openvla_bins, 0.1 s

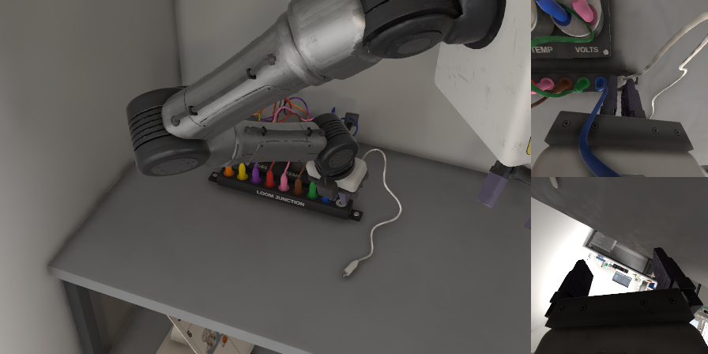R 402 56 1205, -47 88 8, 85 43 30, 94. L 141 26 1367, 20 48 85, 85 35 -40, 11. Base. Camera 1827, 0 -75 -66

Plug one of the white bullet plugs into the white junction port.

128 128 128 128 128 128 255 128 128 128 128 128 128 0 128 128 128
